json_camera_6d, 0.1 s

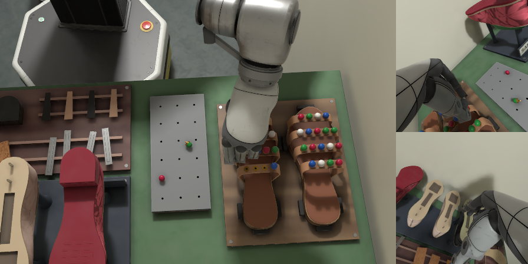R -398 -48 604, 1 37 93, -9 93 -36, 104, tips 9 -10 133, 25 112 135, 7 113 135, -11 113 131. L 63 25 785, 0 43 90, 21 -88 42, 0, tips 18 -39 122, 19 -60 124, 7 -48 73, -11 -45 65. Base. Camera 839, -2 -37 -93
{"right": {"position": [-0.398, -0.048, 0.604], "rotation": [0.996, 0.074, -0.044, -0.085, 0.927, -0.364], "gripper": 0.104, "thumb": [0.009, -0.010, 0.133], "index": [0.025, 0.112, 0.135], "middle": [0.007, 0.113, 0.135], "ring": [-0.011, 0.113, 0.131]}, "left": {"position": [0.063, 0.025, 0.785], "rotation": [-0.978, -0.189, 0.090, 0.210, -0.883, 0.419], "gripper": 0.000, "thumb": [0.018, -0.039, 0.122], "index": [0.019, -0.060, 0.124], "middle": [0.007, -0.048, 0.073], "ring": [-0.011, -0.045, 0.065]}, "base": [0.000, 0.000, 0.000]}

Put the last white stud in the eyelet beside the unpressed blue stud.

{"right": {"position": [-0.398, -0.048, 0.604], "rotation": [0.996, 0.075, -0.044, -0.085, 0.928, -0.364], "gripper": 0.104, "thumb": [0.009, -0.010, 0.133], "index": [0.025, 0.112, 0.135], "middle": [0.007, 0.113, 0.135], "ring": [-0.011, 0.113, 0.131]}, "left": {"position": [0.098, 0.042, 0.770], "rotation": [-0.978, -0.185, 0.093, 0.207, -0.883, 0.422], "gripper": 0.000, "thumb": [0.018, -0.043, 0.121], "index": [0.019, -0.057, 0.123], "middle": [0.007, -0.048, 0.074], "ring": [-0.011, -0.045, 0.065]}, "base": [0.000, 0.000, 0.000]}
